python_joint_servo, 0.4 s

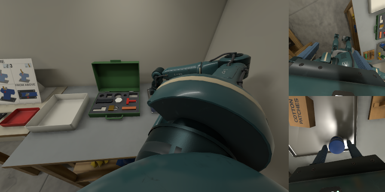R joints 88 108 -109 109 -97 69 -38, 252 -542 38, 1 0 -100, -63 78 -1, 62. L joints 166 29 -119 80 -29 115 -131, 310 169 563, 0 0 -100, 0 -100 0, 110. Torso joints 433. Base. Head -60 41. Camera 71 -73 519, 38 -66 -65, -87 -50 0
right.servo_j([1.528, 1.891, -1.908, 1.898, -1.687, 1.202, -0.655])
right.gripper.move(0.062)
left.servo_j([2.894, 0.498, -2.072, 1.405, -0.504, 2.009, -2.289])
left.gripper.move(0.110)
torso.move(0.433)
base.move(0.000, 0.000, 0.000)
head.move(-1.051, 0.710)

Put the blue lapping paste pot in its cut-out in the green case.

right.servo_j([1.528, 1.893, -1.905, 1.899, -1.687, 1.205, -0.656])
right.gripper.move(0.040)
